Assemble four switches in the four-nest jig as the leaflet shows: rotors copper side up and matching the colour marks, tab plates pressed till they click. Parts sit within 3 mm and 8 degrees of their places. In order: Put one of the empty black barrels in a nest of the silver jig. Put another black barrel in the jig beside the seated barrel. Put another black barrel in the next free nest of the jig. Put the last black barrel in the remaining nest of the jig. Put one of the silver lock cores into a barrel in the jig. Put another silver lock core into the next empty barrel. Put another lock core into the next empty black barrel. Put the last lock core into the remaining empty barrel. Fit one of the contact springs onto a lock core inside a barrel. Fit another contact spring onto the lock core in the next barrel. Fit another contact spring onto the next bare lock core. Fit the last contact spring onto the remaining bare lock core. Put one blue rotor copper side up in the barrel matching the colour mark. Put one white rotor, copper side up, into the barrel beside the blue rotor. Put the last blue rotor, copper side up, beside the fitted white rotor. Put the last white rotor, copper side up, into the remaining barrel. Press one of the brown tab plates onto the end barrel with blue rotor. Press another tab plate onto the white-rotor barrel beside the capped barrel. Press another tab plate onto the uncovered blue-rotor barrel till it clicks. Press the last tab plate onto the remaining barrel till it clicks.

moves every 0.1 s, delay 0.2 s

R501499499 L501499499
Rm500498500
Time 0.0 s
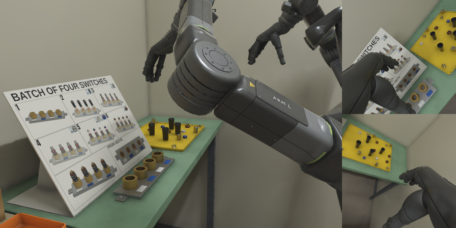C513 R590511502500600500423500564096t515488623i521606624m504606625r487607622l472604602e665504522 L503520447500600500577500436096t515512623i521394624m504394625r487393622l472396602e518512363

Ri498500500m500481499r500489501l500498501
Ri496500500m500456485r500458494l502476507
Ri495500500m502446462r502437467l506446496
Rm502461457r503451448l507440468
Ri498500500m502484471l505464455
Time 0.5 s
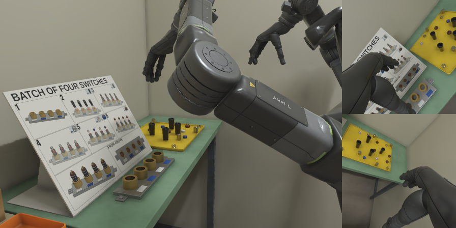C513 R590511501500600500423500564085t515488623i518605624m504570616r487574619l473587608e665504522 L503520447500600500577500436096t515512623i521394624m504394625r487393622l472396602e518512363

Rl501491466
Rm500499494l500501485
Rm500500495r500501495
R502496499l500500497e496501502 L502495499e498501503
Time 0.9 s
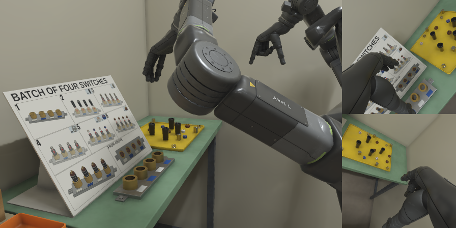C513 R590511501500600500423500564072t515488623i515605624m506543579r490539571l479538563e665504522 L503520447500600500577500436096t515512623i521394624m504394625r487393622l472396602e518512363

R503488498501500501500e491499504 L503487498501500501500e496501507
R504479497e489493504 L504478498e496497510
R504473497e488487502 L503472497e498491511
R503469497e488483500 L503468498e501486513
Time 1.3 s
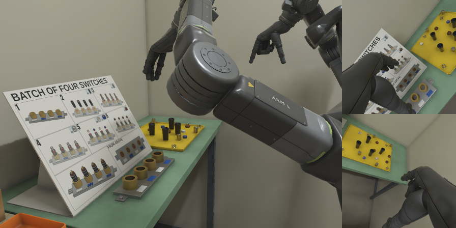C513 R590508501499600501423499564072t515488623i515606624m506544574r490540566l478539559e662503523 L503517446500600501577501436096t515512623i521394624m504394625r487393622l472396602e517512365

R501470499e489482498 L501469499e503484512
R500474500e493482498 L500474500e503484509
R499477501e495483498 L500478500e504485507
R500477500e496483498 L500478501e504484506
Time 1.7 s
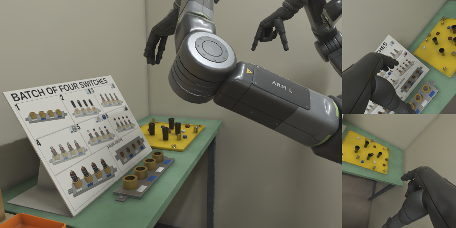C513 R591496500499600501423499564072t515488623i515606624m506544574r490540566l478539559e659496523 L504504446500600501577501436096t515512623i521394624m504394625r487393622l472396602e518505369

R500476500e497482497 L500477501e505484507
R500479500e499482497 L500479500e504486507
R499481501e500482497 L500481500e504488508
R498484501e502484498 L499485501e503491508
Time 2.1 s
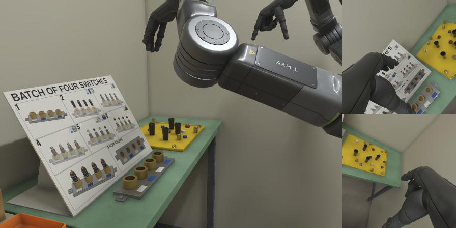C513 R591487501499600501423499564072t515488623i515606624m506544574r490540566l478539559e658488521 L503496446500600501577501436096t515512623i521394624m504394625r487393622l472396602e520499372

R498490501499500499500e502488499 L498491501499500500500e502497510
R499497501e500497501 L499498501499500499500e499503509
R500500501e500500501 Le499504506
hold
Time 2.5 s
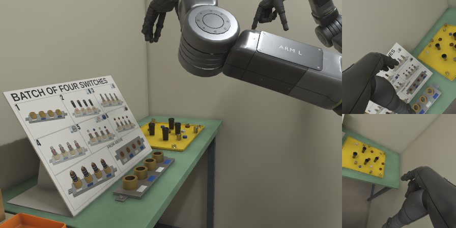C513 R590482501500600500423500564072t515488623i515606624m506544574r490540566l478539559e658483521 L503491446500600500577500436096t515512623i521394624m504394625r487393622l472396602e520497375

hold
hold
hold
B503501506
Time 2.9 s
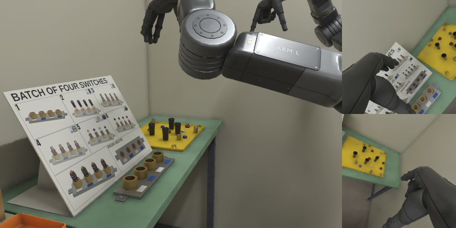C513 R589483502501600500423501564072t515488623i515606624m506544574r490540566l478539559e658484521 L503492447501600500577499436096t515512623i521394624m504394625r487393622l472396602e520498375

B508502518
B514504533
B520506546
B525508557
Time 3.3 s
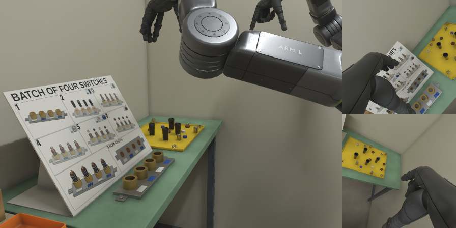C513 R585482501500600500421500561072t515488623i515606624m506544574r490540566l478539559e649484523 L500491443500600500579500438096t515512623i521394624m504394625r487393622l472396602e519498371

B528510565
B531511572
B532511574
B532511575
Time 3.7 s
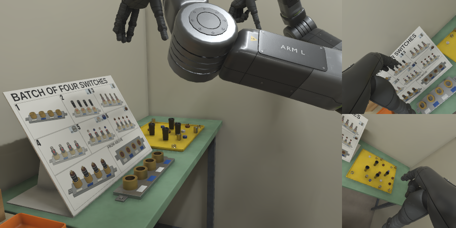C513 R556483493500600500412501547072t515488623i515606624m506544574r490540566l478539559e614484526 L483492421501600500588499453096t515512623i521394624m504394625r487393622l472396602e514498352

B531511573
B529510567
B525509558
B520507548
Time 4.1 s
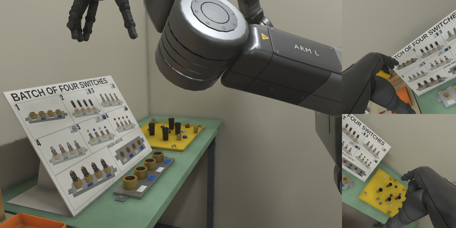C513 R524483476501600500404501526072t515488623i515606624m506544574r490540566l478539559e574484521 L468492390501600500596499474096t515512623i521394624m504394625r487393622l472396602e514498330

R503498500500500501500 B515505536
B509503521
hold
hold
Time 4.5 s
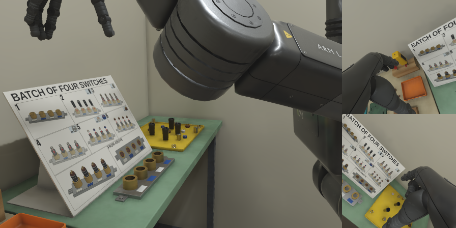C513 R507483462500600500401500514072t515488623i515606624m506544574r490540566l478539559e554483515 L462492370501600500599499486096t515512623i521394624m504394625r487393622l472396602e516498318

hold
hold
hold
hold
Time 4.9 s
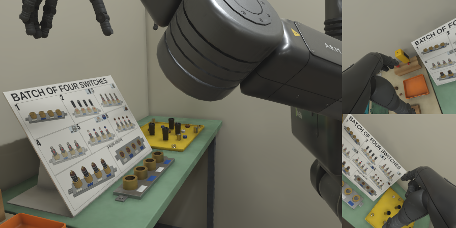C513 R507482462500600500401500513072t515488623i515606624m506544574r490540566l478539559e554484515 L463491369500600500599500487096t515512623i521394624m504394625r487393622l472396602e516498318

hold
hold
R502491501t500501500i500499500e504493499 L505501494e503500491
R500483504t500506502i500494502e510484498 L509504486e510499480
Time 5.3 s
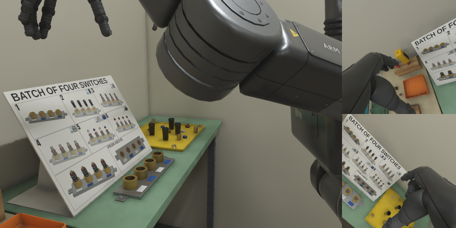C513 R506483462500600500401500513072t515488623i515606624m506544574r490540566l478539559e554484515 L462492369501600500599499487096t515512623i521394624m504394625r487393622l472396602e516498318

R498478513t500511501i500489501e517482502 L514508476e517500468
R496479524t500515501i500485501e522485507 L518511469e523500461
R493484538i500489500e527489513 L521514464e527504458
R490490550t500510500i500490500e530493516 L522514463e527510461
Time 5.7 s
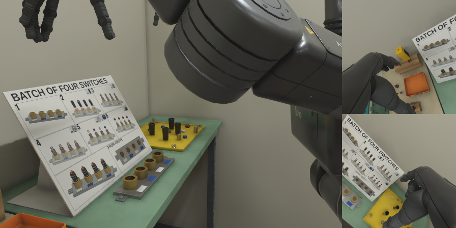C513 R506477465500600500401500513058t515497625i515595626m506544574r490540566l478539559e560478516 L466494363500600500599500487096t515512623i521394624m504394625r487393622l472396602e522498307

R489497556500501501500t500511500i500488500e527501518 L522514464
R489505556t500512500i500489500e519510518 L522515463
R490516550t500510500i500496500e513518519 L521514463500500500500
R491528543500501500500t500502500i500496500 L522514462
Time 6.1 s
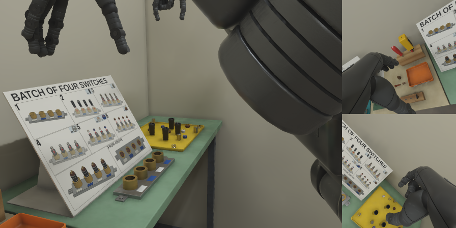C513 R502474485500600500401500514036t515511625i515580626m506544574r490540566l478539559e570477523 L474500348500600500599500487096t515512623i521394624m504394625r487393622l472396602e532503292

R494541532t500502500 L521513463
R496549523t500501499i500496499 L520512466
R498556514t501513498i501487498m500500498r500501498l501501499 L516510473
R500558508t500502500i500499500m500500501r500501500l501500500 L512507481
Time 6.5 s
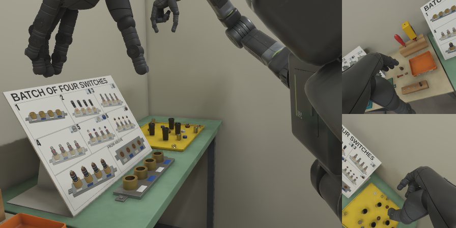C513 R498486500500600500401500514027t515517625i515575626m506543574r490540566l478539559e575489531 L482506333500600500599500487096t515512623i521394624m504394625r487393622l472396602e544509281

R501558503500501500500i499503501m500500501r500500501 L507503490
R501559501l500500501
R500559500500501500500 L501499500
R500559500
